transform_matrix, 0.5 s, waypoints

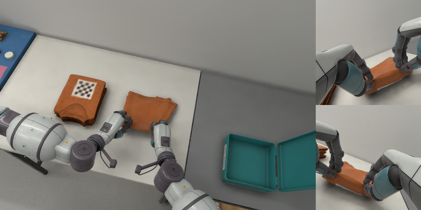R 689 -353 59, 47 26 -84, 88 -3 48, 0, tips 22 53 151, 30 69 154, 6 66 152. L 697 -238 60, 43 -33 -84, -87 10 -48, 0, tips 23 -50 152, 29 -70 155, 6 -68 154. Base. Camera 311 -360 986, 48 1 -88, 15 -99 7
right matrix: -0.098 0.878 0.469 0.689 0.965 -0.031 0.260 -0.353 0.243 0.478 -0.844 0.059; gripper: 0.000; thumb: 0.022 0.053 0.151; index: 0.030 0.069 0.154; middle: 0.006 0.066 0.152
left matrix: -0.244 -0.870 0.428 0.697 -0.938 0.099 -0.333 -0.238 0.247 -0.483 -0.840 0.060; gripper: 0.000; thumb: 0.023 -0.050 0.152; index: 0.029 -0.070 0.155; middle: 0.006 -0.068 0.154
base: 0.000 0.000 0.000

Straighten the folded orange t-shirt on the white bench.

right matrix: -0.093 0.870 0.484 0.680 0.966 -0.038 0.254 -0.353 0.240 0.491 -0.837 0.033; thumb: 0.024 0.071 0.143; index: 0.029 0.054 0.148; middle: 0.006 0.063 0.150
left matrix: -0.243 -0.862 0.445 0.687 -0.939 0.093 -0.332 -0.238 0.245 -0.498 -0.832 0.033; thumb: 0.024 -0.071 0.143; index: 0.029 -0.052 0.148; middle: 0.006 -0.062 0.151
